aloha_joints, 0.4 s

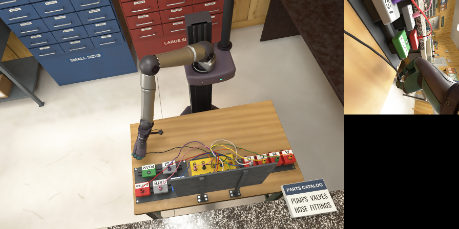R joints 61 68 11 88 -22 -22 -49, 457 -476 58, 0 -55 -84, 100 -1 1, 4, tips 15 33 125, 16 59 126, 7 45 63, -10 42 56, -22 41 51. Torso joints 855. Base. Camera 1012 -174 1408, -51 -4 -86, 12 99 -12
[1.070, 1.181, 0.197, 1.544, -0.377, -0.389, -0.851, 0.04, 0.015, 0.033, 0.125, 0.016, 0.059, 0.126, 0.007, 0.045, 0.063, -0.010, 0.042, 0.056, -0.022, 0.041, 0.051, 0.855, 0.000, 0.000, 0.000]

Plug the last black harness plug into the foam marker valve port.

[1.203, 1.148, 0.445, 1.388, -0.214, 0.095, -0.575, 0.00, 0.017, 0.042, 0.123, 0.017, 0.051, 0.124, 0.007, 0.045, 0.064, -0.010, 0.042, 0.058, -0.021, 0.041, 0.051, 0.855, 0.000, 0.000, 0.000]
